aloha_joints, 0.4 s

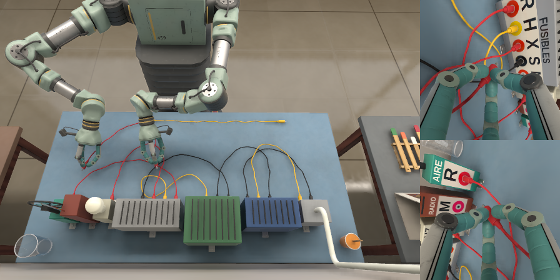R joints 88 55 -117 118 44 -85 -49, 576 -347 86, 74 -25 -63, -59 20 -78, 8, tips 0 -10 145, 12 4 146, -12 4 146. L joints 80 -3 -106 94 72 -120 -18, 562 -66 84, 77 16 -62, 59 23 78, 7, tips 0 9 146, 12 -3 146, -12 -4 147. Torso joints 378. Base. Camera 914 150 1007, -44 1 -90, 0 100 1
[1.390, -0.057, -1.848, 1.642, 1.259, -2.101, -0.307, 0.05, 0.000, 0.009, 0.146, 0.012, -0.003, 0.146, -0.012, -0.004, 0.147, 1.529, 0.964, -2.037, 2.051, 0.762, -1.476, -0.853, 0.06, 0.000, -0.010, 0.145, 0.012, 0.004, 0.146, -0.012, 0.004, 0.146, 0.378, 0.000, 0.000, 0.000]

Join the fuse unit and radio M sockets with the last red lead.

[1.357, -0.077, -1.851, 1.337, 0.797, -1.349, -0.792, 0.00, 0.000, 0.002, 0.142, 0.000, 0.001, 0.140, 0.001, 0.001, 0.140, 1.524, 0.892, -2.064, 1.797, 0.536, -0.941, -1.213, 0.00, 0.000, -0.007, 0.143, 0.000, 0.001, 0.140, -0.001, 0.001, 0.140, 0.377, 0.000, 0.000, 0.000]
